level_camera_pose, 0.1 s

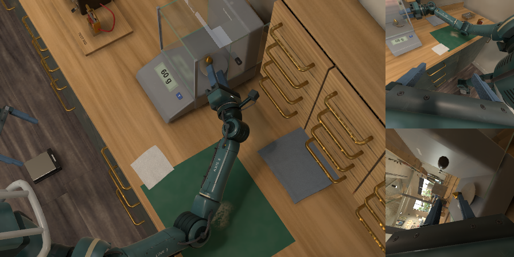R 67 1613 899, -26 12 96, 63 78 7, 39. L -445 1520 636, 80 59 -13, -25 12 -96, 110. Camera 2667, 0 91 41, 100 0 0
R517903475474512596563578507039 L389880409580559487475512404110

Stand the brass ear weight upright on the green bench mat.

R517905475472513595573567512039
